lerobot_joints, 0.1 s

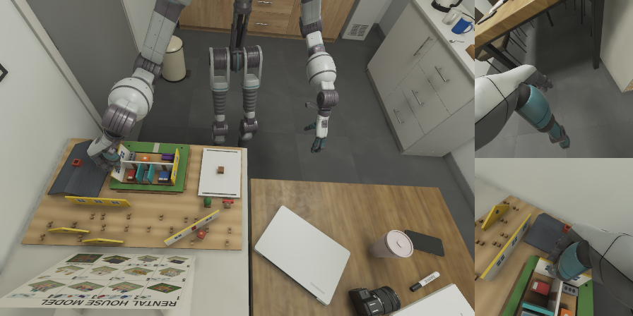R joints 6 26 17 111 -3 -108 92, 459 -587 846, 16 9 -98, -28 -95 -13, 0, tips 21 47 153, 34 67 155, 9 69 154. L joints -25 28 6 109 29 -46 7, 304 390 621, -14 -9 -99, -99 -3 15, 119, tips 22 14 152, 30 -130 154, 6 -130 154. Torso joints 555. Base. Camera 964 -267 1661, -49 17 -85, 20 98 8
{"right_j1.pos": 5.7, "right_j2.pos": 26.3, "right_j3.pos": 17.1, "right_j4.pos": 110.9, "right_j5.pos": -3.3, "right_j6.pos": -108.4, "right_j7.pos": 92.4, "right_grip.pos": 0, "right_thumb_x.pos": 21.1, "right_thumb_y.pos": 47.5, "right_thumb_z.pos": 152.7, "right_index_x.pos": 33.5, "right_index_y.pos": 67.0, "right_index_z.pos": 154.5, "right_middle_x.pos": 9.0, "right_middle_y.pos": 68.6, "right_middle_z.pos": 154.0, "left_j1.pos": -25.0, "left_j2.pos": 27.9, "left_j3.pos": 6.1, "left_j4.pos": 109.0, "left_j5.pos": 29.1, "left_j6.pos": -45.7, "left_j7.pos": 6.5, "left_grip.pos": 100, "left_thumb_x.pos": 21.5, "left_thumb_y.pos": 13.6, "left_thumb_z.pos": 151.9, "left_index_x.pos": 29.9, "left_index_y.pos": -129.6, "left_index_z.pos": 153.6, "left_middle_x.pos": 5.8, "left_middle_y.pos": -130.1, "left_middle_z.pos": 154.5, "t1.pos": 555.1, "forward.pos": 0.0, "left.pos": 0.0, "turn_left.pos": 0.0}

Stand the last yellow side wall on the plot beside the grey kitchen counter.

{"right_j1.pos": 4.9, "right_j2.pos": 26.7, "right_j3.pos": 12.1, "right_j4.pos": 111.8, "right_j5.pos": -10.3, "right_j6.pos": -107.9, "right_j7.pos": 95.0, "right_grip.pos": 0, "right_thumb_x.pos": 24.4, "right_thumb_y.pos": 74.0, "right_thumb_z.pos": 142.1, "right_index_x.pos": 30.6, "right_index_y.pos": 53.4, "right_index_z.pos": 148.8, "right_middle_x.pos": 7.9, "right_middle_y.pos": 56.7, "right_middle_z.pos": 148.1, "left_j1.pos": -25.1, "left_j2.pos": 27.9, "left_j3.pos": 6.1, "left_j4.pos": 109.0, "left_j5.pos": 29.1, "left_j6.pos": -45.7, "left_j7.pos": 6.5, "left_grip.pos": 100, "left_thumb_x.pos": 21.5, "left_thumb_y.pos": 13.6, "left_thumb_z.pos": 151.9, "left_index_x.pos": 29.9, "left_index_y.pos": -129.6, "left_index_z.pos": 153.6, "left_middle_x.pos": 5.8, "left_middle_y.pos": -130.1, "left_middle_z.pos": 154.5, "t1.pos": 555.0, "forward.pos": -0.1, "left.pos": -0.1, "turn_left.pos": 0.0}
